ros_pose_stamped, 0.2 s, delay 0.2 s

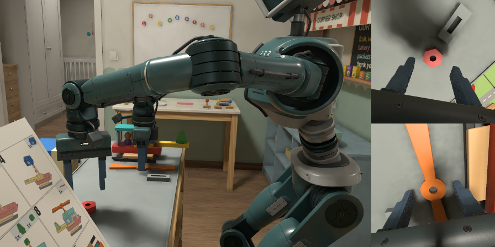R 467 92 31, 2 0 -100, 15 -99 1, 62. L 524 368 73, -1 -1 -100, 89 45 -1, 57. Base. Camera 229 1005 391, 11 -96 -24, -99 -13 3
right_pose: {position: {x: 0.4666, y: 0.0923, z: 0.0307}, orientation: {x: 0.997, y: 0.074, z: 0.010, w: 0.003}}
right_gripper: {position: 0.0615}
left_pose: {position: {x: 0.5242, y: 0.3684, z: 0.0731}, orientation: {x: -0.525, y: -0.851, z: 0.006, w: 0.002}}
left_gripper: {position: 0.0570}
base: {forward: 0.0000, left: 0.0000, turn_left: 0.000}

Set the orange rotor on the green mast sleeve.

right_pose: {position: {x: 0.4665, y: 0.0923, z: 0.0237}, orientation: {x: 0.997, y: 0.074, z: 0.011, w: 0.003}}
left_pose: {position: {x: 0.5241, y: 0.3683, z: 0.0731}, orientation: {x: -0.525, y: -0.851, z: 0.006, w: 0.002}}
base: {forward: 0.0001, left: 0.0000, turn_left: 0.000}
